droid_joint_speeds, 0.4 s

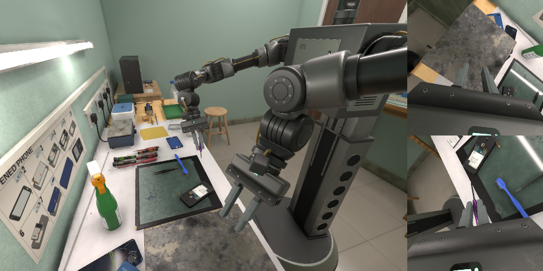R joints 72 16 -78 74 -71 7 -114, 545 -11 105, -15 52 -84, 96 -13 -25, 11. L joints 107 53 -121 121 -70 -34 9, 537 412 193, 51 23 -83, 53 -84 9, 30. Torso joints 739. Camera 636 651 521, -14 -87 -48, -99 16 0

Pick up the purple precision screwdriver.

[0.32, 0.05, -0.24, 0.20, 0.02, 0.23, 1.38, 0.93, 0.38, -0.69, -0.11, 0.20, -0.12, 0.48, 1.93, 0.72, 0.001]
